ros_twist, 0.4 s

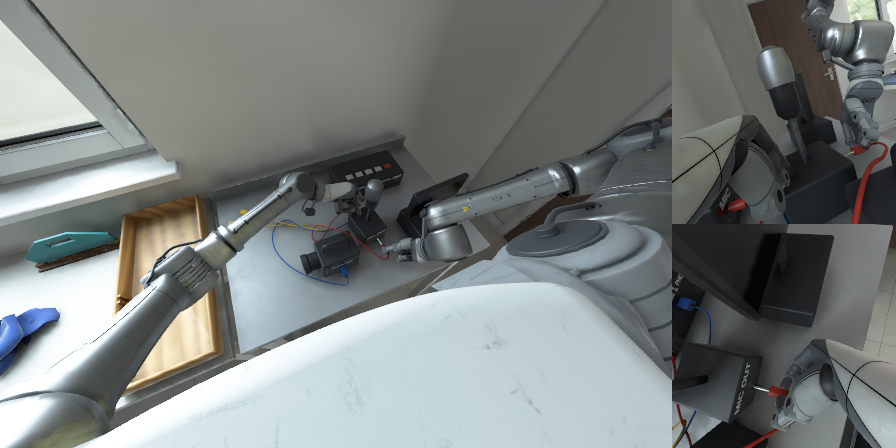R 341 -291 42, 44 70 -56, 5 -64 -77, 1, tips 18 39 122, 19 63 124, 7 49 67, -12 47 60. L 487 -261 81, -32 -41 -86, -6 91 -41, 0, tips 23 -48 87, 19 -51 134, 7 -47 80, -11 -43 72. Base. Head -23 58. Camera 115 -26 696, 49 -20 -85, -38 -92 0

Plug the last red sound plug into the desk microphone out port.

right_twist: {linear: {x: 0.008, y: 0.001, z: -0.008}, angular: {x: 0.00, y: 0.08, z: 0.06}}
right_gripper: {position: 0.000}
right_thumb: {thumb_x: 0.000, thumb_y: 0.000, thumb_z: 0.000}
right_index: {index_x: 0.000, index_y: 0.000, index_z: 0.000}
right_middle: {middle_x: 0.000, middle_y: 0.000, middle_z: 0.000}
right_ring: {ring_x: 0.000, ring_y: 0.000, ring_z: 0.000}
left_twist: {linear: {x: 0.001, y: -0.001, z: -0.001}, angular: {x: 0.00, y: 0.00, z: 0.00}}
left_gripper: {position: 0.000}
left_thumb: {thumb_x: 0.000, thumb_y: 0.000, thumb_z: 0.000}
left_index: {index_x: -0.002, index_y: -0.004, index_z: 0.000}
left_middle: {middle_x: 0.000, middle_y: 0.000, middle_z: 0.000}
left_ring: {ring_x: 0.000, ring_y: 0.000, ring_z: 0.000}
cmd_vel: {linear: {x: 0.000, y: 0.000}, angular: {z: 0.000}}
head: {pan: 0.00, tilt: 0.00}
